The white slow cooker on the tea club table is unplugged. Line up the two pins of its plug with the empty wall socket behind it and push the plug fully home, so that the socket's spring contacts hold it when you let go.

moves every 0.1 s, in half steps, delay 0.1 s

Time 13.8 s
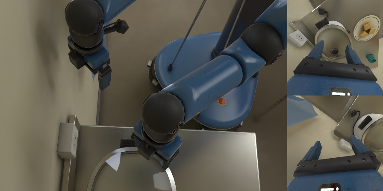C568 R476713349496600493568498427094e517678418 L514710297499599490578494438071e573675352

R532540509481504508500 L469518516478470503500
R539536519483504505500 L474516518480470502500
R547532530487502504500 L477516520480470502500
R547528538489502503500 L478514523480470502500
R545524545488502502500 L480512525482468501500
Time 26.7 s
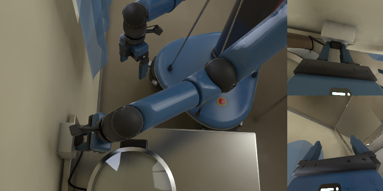C568 R502787389499595469563477426094e544769464 L466751314443582501502501600035e562726356

L504500501
L506500500
L506500500499500498525
hold
hold
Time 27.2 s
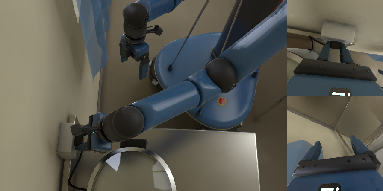C568 R502787389499595469563477426094e544769464 L466751314442582500502501600035e563727356

hold
L499498502
hold
R498500501 L498498501
L510486499
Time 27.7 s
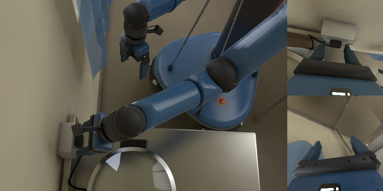C568 R503787389499595469563477426094e544769464 L466751314443582500502501600060e563727356

L523472499
L537462499
L546458501
L550456499
L550458499
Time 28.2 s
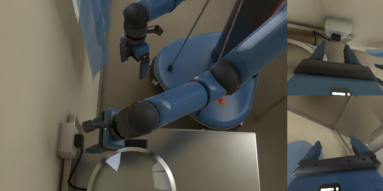C568 R503787389499595469563477426094e544769464 L475742314443582500502501600060e566730355

L544468499
L534478500
L519488501
hold
hold
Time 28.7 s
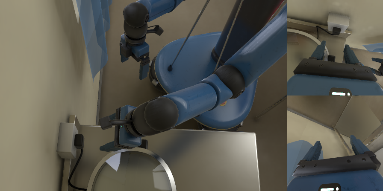C568 R503787389499595469563477426094e544769464 L484735314443582500502501600060e569732354

hold
hold
hold
hold
L500498500
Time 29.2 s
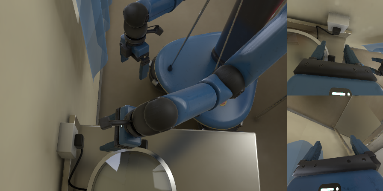C568 R503787389499595469563477426094e544769464 L484736314443582500502501600060e569732354

hold
hold
hold
hold
hold
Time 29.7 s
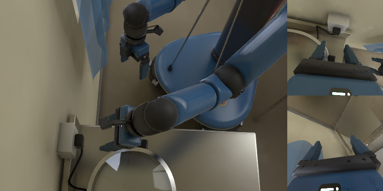C568 R503787389499595469563477426094e544769464 L484735314443582500502501600060e569732354

done
